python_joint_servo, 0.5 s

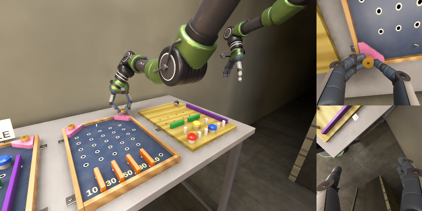R joints -14 73 3 10 -115 15, 686 -51 185, 0 0 -100, 100 0 0, 126, tips 0 -75 146, 12 74 147, -12 74 147. L joints 29 30 65 -38 -86 -102, 559 556 52, 1 -2 -100, -29 96 -3, 17, tips 0 17 145, 12 -17 147, -12 -17 146. Torso joints 723. Base. Camera -129 412 336, 93 -5 -36, -5 -100 0
right.servo_j([-0.245, 1.282, 0.049, 0.172, -2.008, 0.263])
right.gripper.move(0.126)
right.move_thumb(0.000, -0.075, 0.146)
right.move_index(0.012, 0.074, 0.147)
right.move_middle(-0.012, 0.074, 0.147)
left.servo_j([0.502, 0.518, 1.127, -0.657, -1.494, -1.777])
left.gripper.move(0.017)
left.move_thumb(0.000, 0.017, 0.145)
left.move_index(0.012, -0.017, 0.147)
left.move_middle(-0.012, -0.017, 0.146)
torso.move(0.723)
base.move(0.000, 0.000, 0.000)

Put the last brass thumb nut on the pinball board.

right.servo_j([-0.245, 1.282, 0.048, 0.172, -2.007, 0.263])
left.servo_j([0.502, 0.520, 1.102, -0.658, -1.477, -1.763])
left.gripper.move(0.002)
left.move_thumb(0.000, 0.008, 0.141)
left.move_index(0.012, -0.008, 0.144)
left.move_middle(-0.012, -0.011, 0.144)
